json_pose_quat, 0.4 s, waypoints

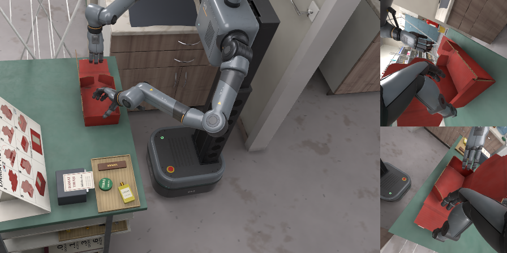R 563 -162 137, -4 -37 -93, 10 92 -38, 63, tips 17 7 123, 27 86 125, 6 87 125, -16 87 121. L 582 141 112, 54 2 -84, -6 100 -2, 80, tips 17 2 124, 28 -95 125, 6 -95 125, -17 -94 122. Base. Camera 783 1263 1580, -31 -52 -79, -95 25 20
{"right": {"position": [0.563, -0.162, 0.137], "rotation": [0.009, -0.050, -0.980, 0.191], "gripper": 0.063, "thumb": [0.017, 0.007, 0.123], "index": [0.027, 0.086, 0.125], "middle": [0.006, 0.087, 0.125], "ring": [-0.016, 0.087, 0.121]}, "left": {"position": [0.582, 0.141, 0.112], "rotation": [0.281, -0.034, 0.959, -0.001], "gripper": 0.080, "thumb": [0.017, 0.002, 0.124], "index": [0.028, -0.095, 0.125], "middle": [0.006, -0.095, 0.125], "ring": [-0.017, -0.094, 0.122]}, "base": [0.000, 0.000, 0.000]}

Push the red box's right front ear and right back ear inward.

{"right": {"position": [0.566, -0.161, 0.135], "rotation": [0.007, -0.051, -0.980, 0.190], "gripper": 0.064, "thumb": [0.017, 0.006, 0.123], "index": [0.027, 0.087, 0.125], "ring": [-0.017, 0.087, 0.121]}, "left": {"position": [0.576, 0.081, 0.088], "rotation": [0.174, -0.008, 0.985, -0.019], "index": [0.028, -0.094, 0.125], "ring": [-0.017, -0.095, 0.121]}}
